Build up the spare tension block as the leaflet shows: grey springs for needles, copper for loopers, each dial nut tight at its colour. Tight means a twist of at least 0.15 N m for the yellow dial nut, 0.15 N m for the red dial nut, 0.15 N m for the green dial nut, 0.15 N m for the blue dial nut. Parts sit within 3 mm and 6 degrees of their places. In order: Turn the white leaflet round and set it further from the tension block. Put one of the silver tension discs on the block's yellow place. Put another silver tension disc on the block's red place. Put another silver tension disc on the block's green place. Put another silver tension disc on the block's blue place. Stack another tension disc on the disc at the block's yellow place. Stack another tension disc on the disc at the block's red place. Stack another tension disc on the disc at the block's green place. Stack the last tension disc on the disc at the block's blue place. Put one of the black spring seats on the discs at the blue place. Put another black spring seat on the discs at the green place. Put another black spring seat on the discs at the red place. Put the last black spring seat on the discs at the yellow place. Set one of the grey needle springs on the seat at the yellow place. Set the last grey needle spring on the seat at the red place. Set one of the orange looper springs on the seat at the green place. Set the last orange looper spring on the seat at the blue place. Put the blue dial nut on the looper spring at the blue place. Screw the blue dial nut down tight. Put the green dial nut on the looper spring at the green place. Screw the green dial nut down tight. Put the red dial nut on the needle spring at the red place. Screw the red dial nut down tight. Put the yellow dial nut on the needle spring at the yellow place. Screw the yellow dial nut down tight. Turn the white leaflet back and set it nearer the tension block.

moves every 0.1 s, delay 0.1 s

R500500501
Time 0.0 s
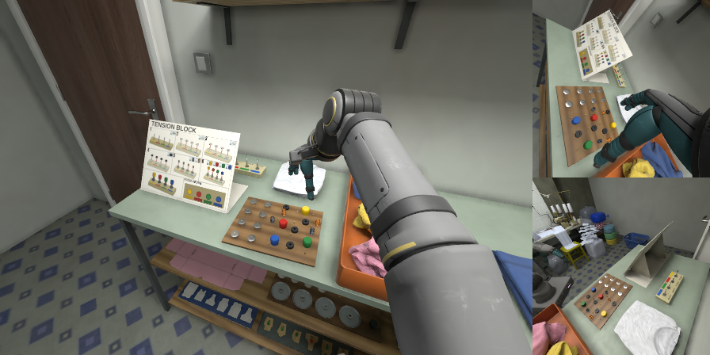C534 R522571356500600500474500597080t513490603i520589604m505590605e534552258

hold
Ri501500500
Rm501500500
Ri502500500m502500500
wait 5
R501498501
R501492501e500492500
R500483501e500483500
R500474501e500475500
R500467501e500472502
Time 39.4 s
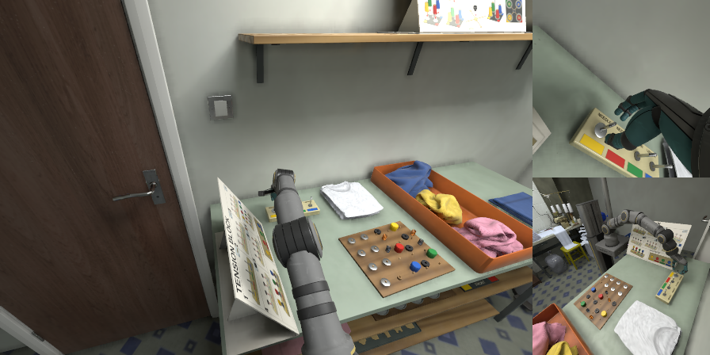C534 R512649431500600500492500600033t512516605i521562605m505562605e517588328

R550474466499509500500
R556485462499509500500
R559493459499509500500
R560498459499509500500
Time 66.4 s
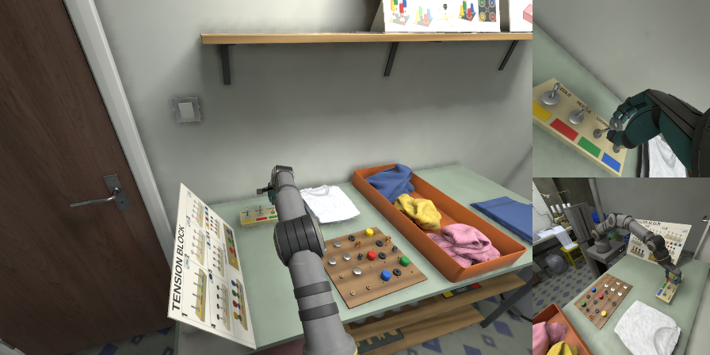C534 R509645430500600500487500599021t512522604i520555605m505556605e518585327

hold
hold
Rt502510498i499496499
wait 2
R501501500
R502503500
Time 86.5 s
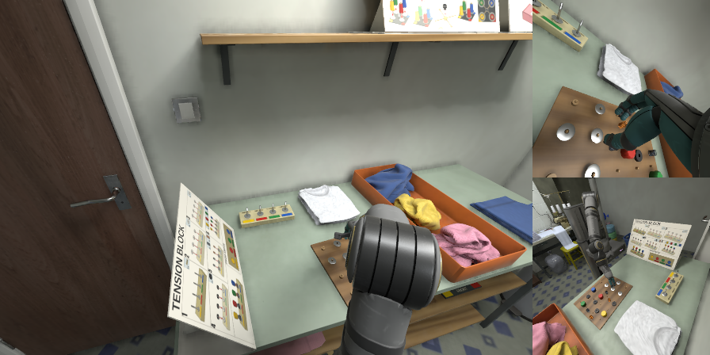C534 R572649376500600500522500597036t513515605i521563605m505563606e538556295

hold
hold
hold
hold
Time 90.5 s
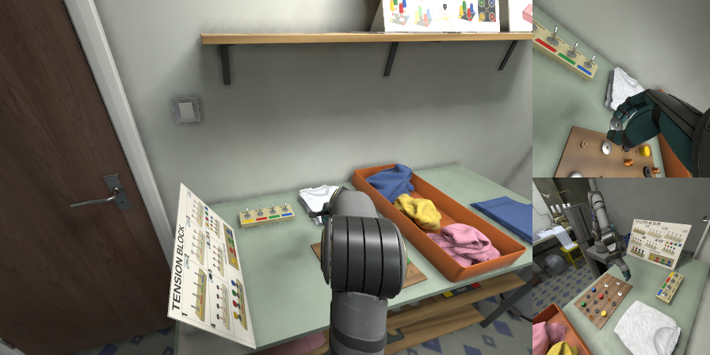C534 R551638391500600500514500599021t512522604i521555605m505557605e529556298

R435500536500494500500
R435500534500495500500
R434500532501495500500
R434500530501495500500
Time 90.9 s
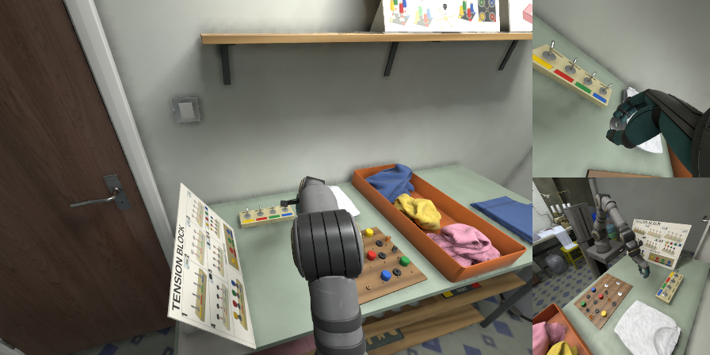C534 R530638403500600499507501600021t513522604i520556605m505557605e521561305

R433500529501494500500
R432500528500494500500
R433500527500494501500
R436500526500495501500
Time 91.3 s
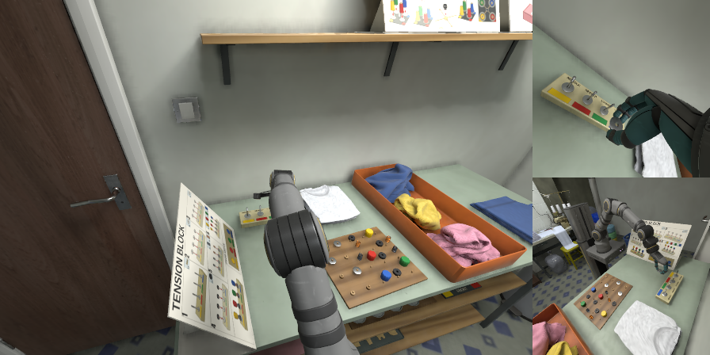C534 R509638413501600500501500600021t513522604i520556605m505557605e512569312

R441501524501495501500
R451508519501496500500
R463515514501497500500
R477520509
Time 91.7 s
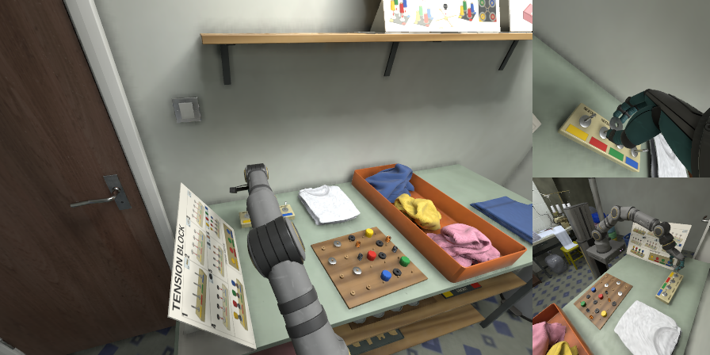C534 R491638421500600499496501600021t513522604i520556605m505557605e506580319

R489519505
R496514502
hold
hold
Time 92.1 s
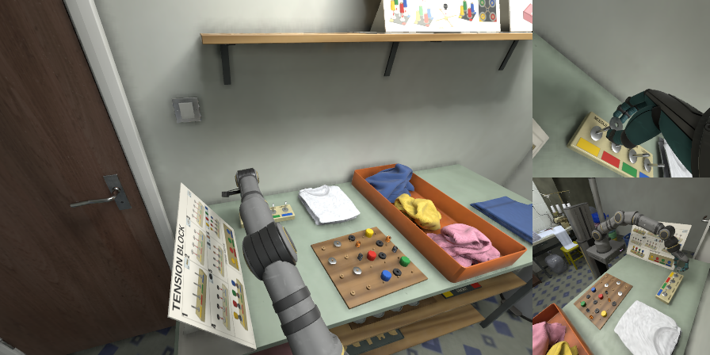C534 R483645424500600500494500600021t513522604i520556605m505557605e503586322

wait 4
R501499500
hold
R502499500
hold
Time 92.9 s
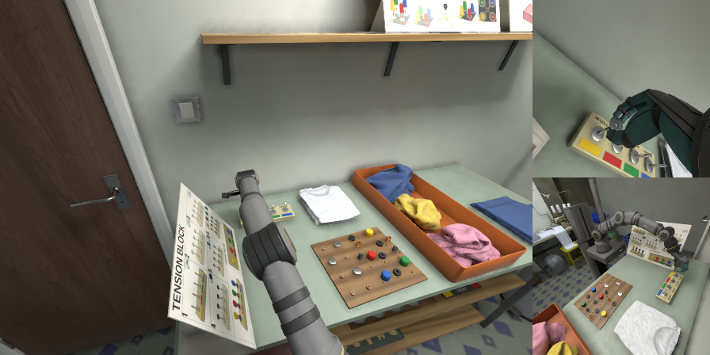C534 R483645424500600500494500600021t513522604i520556605m505557605e503586322

hold
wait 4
R500501500
R500502499
R500504499
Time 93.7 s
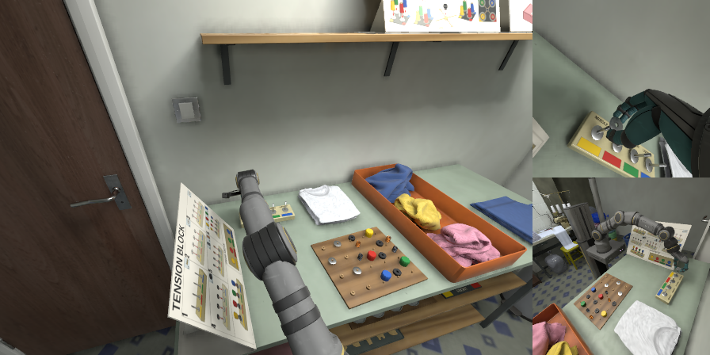C534 R483645424500600500494500600021t513522604i520556605m505557605e503586322

R501505499t500510498m500494498
R500504500
R500504499
R500503499
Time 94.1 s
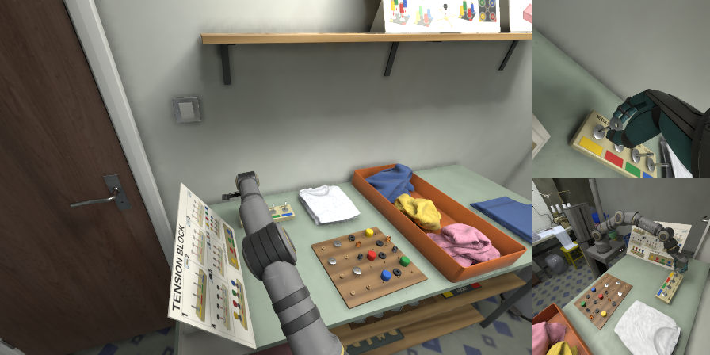C534 R483647423500600500494500600021t513522604i520555605m505556605e503586322

R501503499
R501502500
R501501501
R501501501
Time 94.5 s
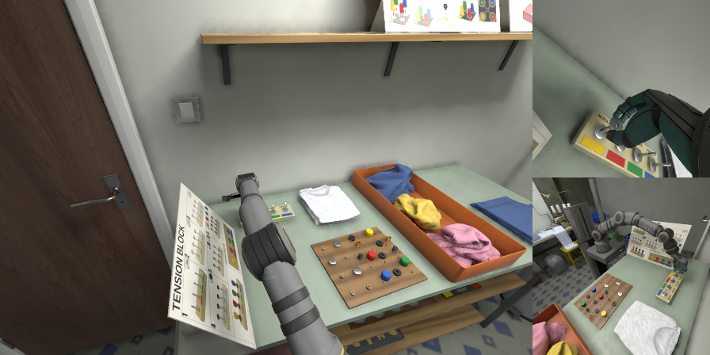C534 R483648423500600500494500600021t513522604i520555605m505556605e503587322

R501501501
hold
R501502500
R500503500
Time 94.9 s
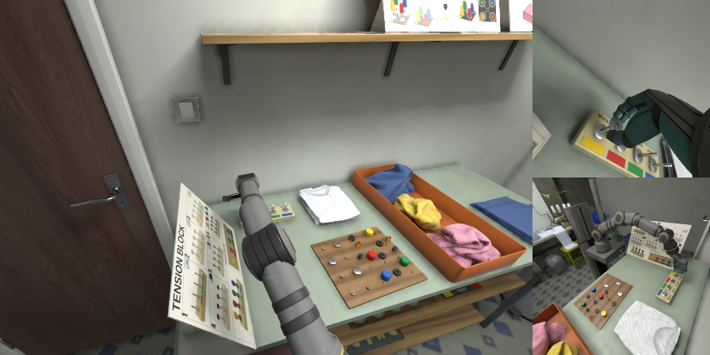C534 R483648423500600500494500600021t513522604i520555605m505556605e503587322

R500505500
R500507500
R500507499
R501506499
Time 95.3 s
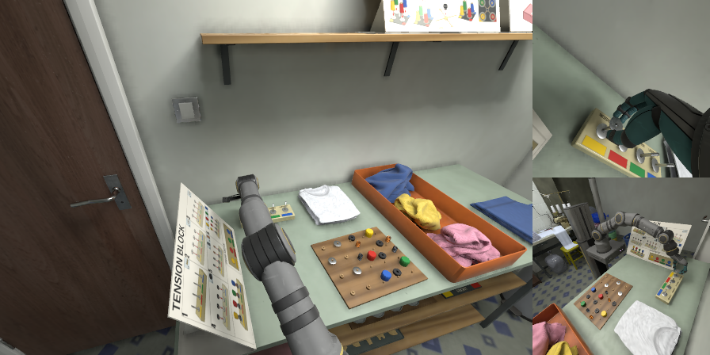C534 R483650423500600500494500600021t513522604i520555605m505556605e503588322

R500504499
R500503500
R501502500
R501501501
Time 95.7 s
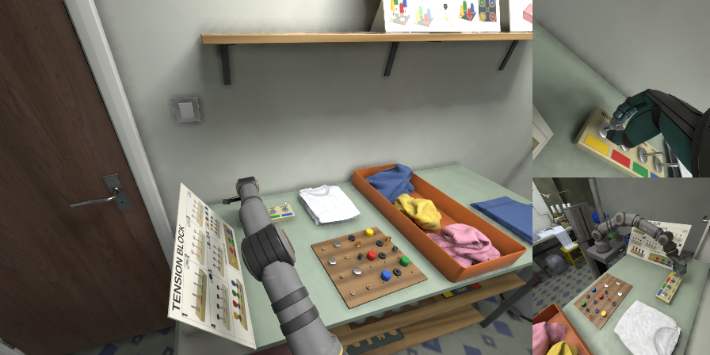C534 R483652423500600500494500600021t513522604i520555605m505556605e503588322

hold
R500500500
hold
R501501499
hold
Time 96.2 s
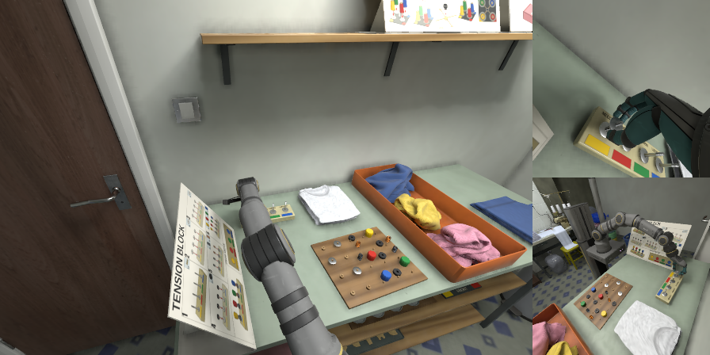C534 R483652423500600500494500600021t513522604i520555605m505556605e503588322

R501501499
R501501500
R501504500
R501506500
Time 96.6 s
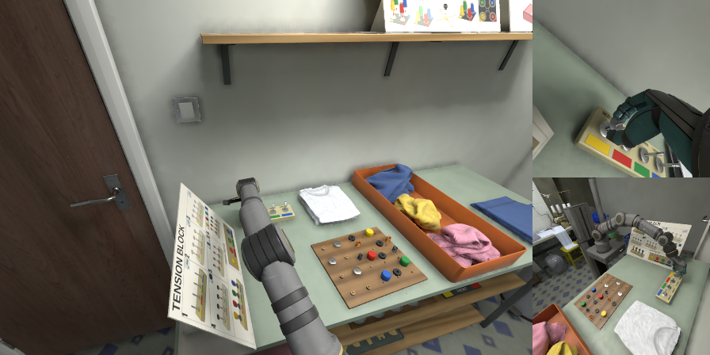C534 R483653423500600500494500600021t513522604i520555605m505556605e503588322

R501510500
R500512500
R500513500
R501512500
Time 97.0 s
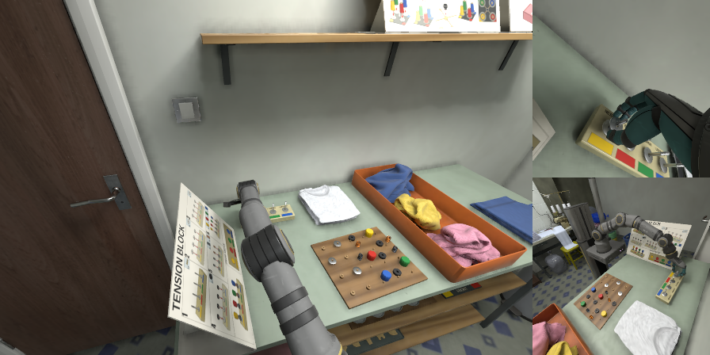C534 R483656423500600500494500600021t513522604i520555605m505556605e502589323

R501508500
hold
hold
Rt502511498
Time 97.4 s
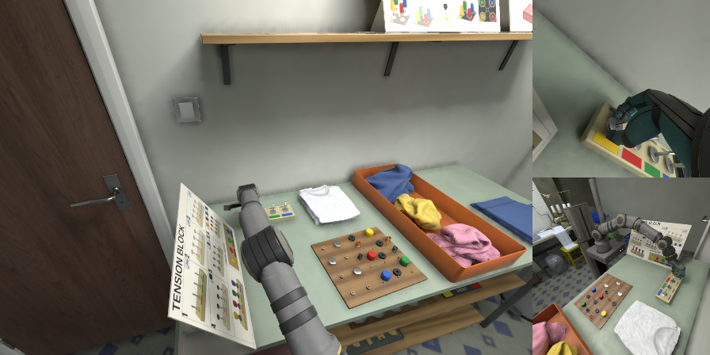C534 R483659423500600500494500600021t513522604i520555605m505556605e502591323

hold
hold
R500500500500499500500t500505499i499497500m500497499
R500500500500498500500t499500500i500499500m500499500
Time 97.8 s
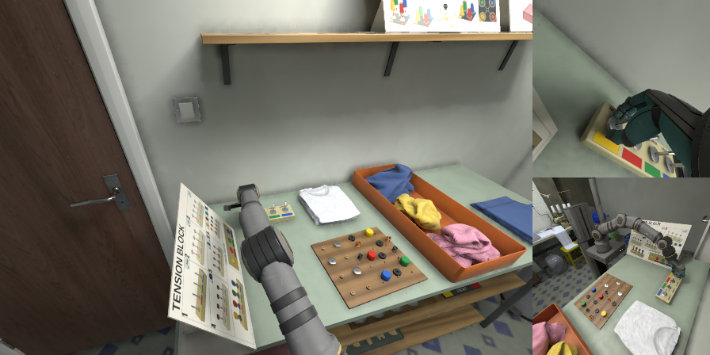C534 R483659423500600500494500600021t514522605i520555605m505556605e502591323

Rt499499500i500501500m500501500
R501497500500498501500t500499500i500502500m500502500
R501487500t500498500i500502500m500502500
R501474500t500497500i500503500m500503500
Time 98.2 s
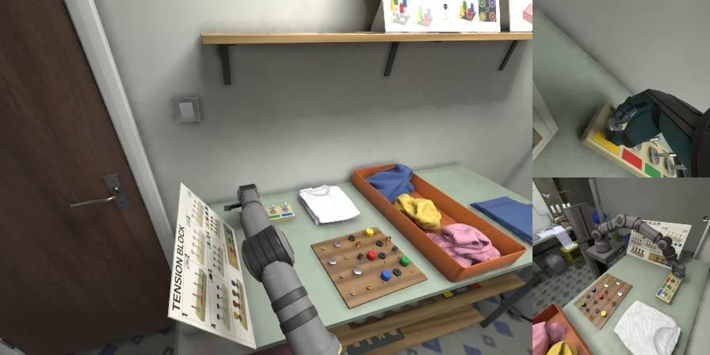C534 R483659423500600500493500600025t513520605i520557605m505558605e503590323

R503460499500500500500t500495500i500506500m500505500
R508451496500502500500
R523454489500503500500e505469483
R540462481500504500500
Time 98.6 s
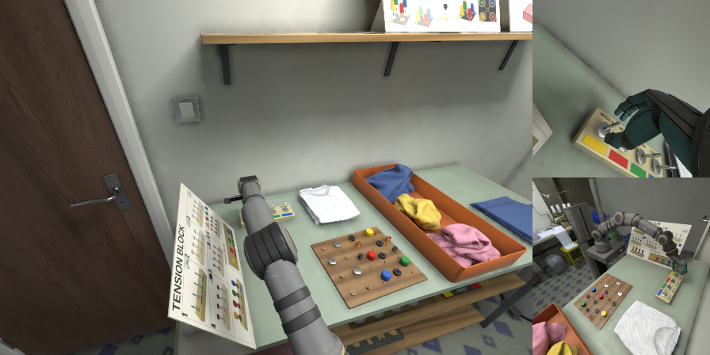C534 R484648423500600500492500600034t513516605i520562606m505563605e504586322

R555475475500505500500
R562485472499505500500
R565493470499505500500
R565498469499504499500
